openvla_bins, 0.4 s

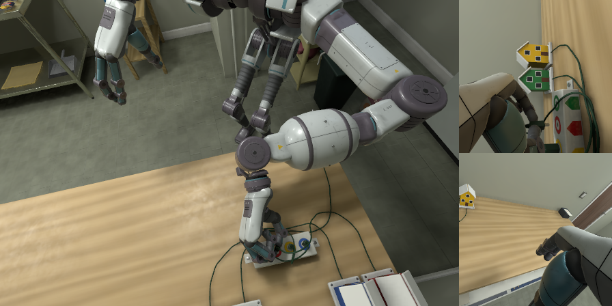R -234 -189 558, 9 49 87, -55 75 -37, 119, tips 21 -14 152, 30 130 154, 6 130 155. L 123 246 542, 66 72 21, 57 -66 48, 0, tips 24 -42 133, 27 -69 137, 9 -56 79. Base. Camera 1540, -9 -49 -87

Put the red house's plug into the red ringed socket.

128 128 128 128 128 128 255 128 128 128 128 128 128 128 128 128 129 128 128 123 129 125 1 128 133 133 127 124 133 128 127 127 128 128 128
